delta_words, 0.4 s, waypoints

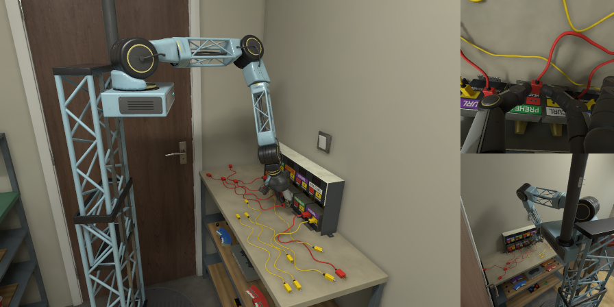R 269 670 1189, 34 93 16, -44 0 90, 15, tips 0 -23 175, 30 122 159, 0 16 177, -30 120 160. Base. Camera 737, 1 34 94, 100 -2 0

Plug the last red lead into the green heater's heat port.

R right 14 away 7 cw 1 close 15t500523491i500500500m500465482r500500500 B500500500
